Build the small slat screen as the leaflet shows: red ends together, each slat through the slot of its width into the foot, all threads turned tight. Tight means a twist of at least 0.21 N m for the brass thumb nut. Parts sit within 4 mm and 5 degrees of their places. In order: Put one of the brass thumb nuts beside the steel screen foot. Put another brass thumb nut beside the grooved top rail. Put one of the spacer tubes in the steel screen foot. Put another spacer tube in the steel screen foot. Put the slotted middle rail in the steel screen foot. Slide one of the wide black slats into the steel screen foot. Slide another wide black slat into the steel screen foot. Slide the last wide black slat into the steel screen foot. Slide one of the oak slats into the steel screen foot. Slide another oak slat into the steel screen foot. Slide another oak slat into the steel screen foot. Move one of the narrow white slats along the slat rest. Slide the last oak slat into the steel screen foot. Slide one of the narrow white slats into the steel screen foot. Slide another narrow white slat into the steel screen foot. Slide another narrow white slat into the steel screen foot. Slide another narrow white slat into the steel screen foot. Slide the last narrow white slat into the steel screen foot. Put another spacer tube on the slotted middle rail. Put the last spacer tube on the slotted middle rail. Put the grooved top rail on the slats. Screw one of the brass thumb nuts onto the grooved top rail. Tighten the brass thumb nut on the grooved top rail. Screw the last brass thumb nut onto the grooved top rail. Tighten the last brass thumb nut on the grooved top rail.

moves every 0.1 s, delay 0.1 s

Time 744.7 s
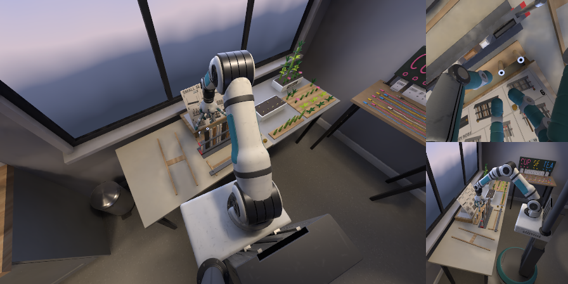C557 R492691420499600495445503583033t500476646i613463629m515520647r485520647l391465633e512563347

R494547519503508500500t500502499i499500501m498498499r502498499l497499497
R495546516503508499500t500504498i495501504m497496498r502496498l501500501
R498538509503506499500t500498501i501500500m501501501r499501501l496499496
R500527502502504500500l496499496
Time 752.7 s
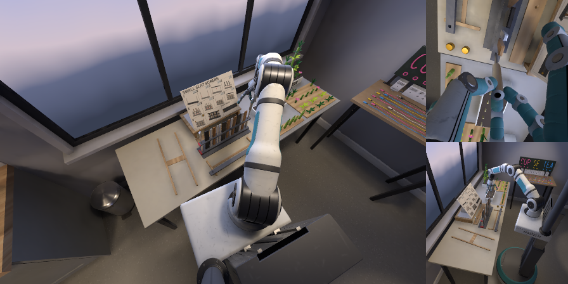C557 R563680450499600501510499600012t500487646i589471645m508512646r492512646l411471646e545577356

R500540499t500507496m492494495r506495496
R500535499t500506497
R499527498m493495496r506495497
R499516498r505496497
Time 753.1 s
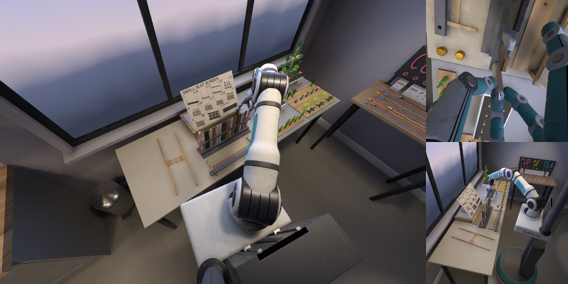C557 R563697449499600501510499600013t500486646i589471645m508512646r491512646l411471646e546586359

R500509498t500506497
hold
Rt500505498m494495496
R499501499
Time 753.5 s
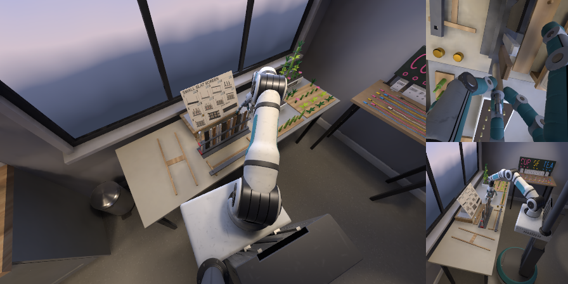C557 R563700450499600502510499600013t500487646i589471645m508512646r491512646l411471646e546588361

hold
Rt500504498m495496497r504497498
Rt500501499m498499499r501499499
Rt500499500m500501500r500501500
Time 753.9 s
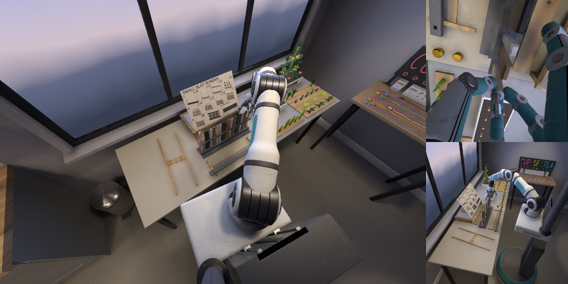C557 R563700450499600502510498600013t500486647i589471645m508512646r491512646l411471646e546589361

Rm500501500r500501500
R500500498m501501500r500501500
Rt500499500m501501500r499501500
Rt500497500m502503500r498503500
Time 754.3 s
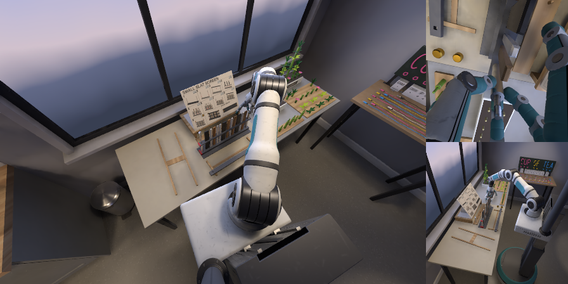C557 R563701449499600501510499600016t500485647i589471645m509513647r491513647l411471646e546589361

Rt500492500i508497496m504505500r496505500l492497496
Ri513496492l487496492
Ri514495491l487496492
Ri513496491l487496491
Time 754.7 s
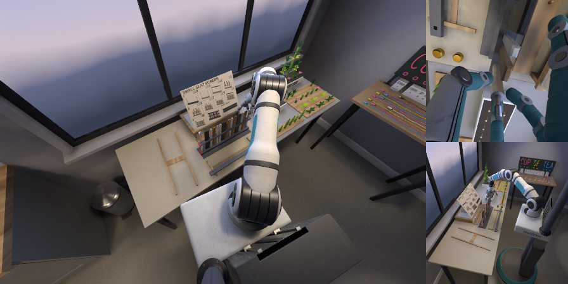C557 R563701449499600501510499600028t500477647i598468640m513518646r487518646l403468641e546589361

Ri511497492m501501500l490497492
R500498499i508498494l491497493
R500494499l494498495
R500491498i502499498
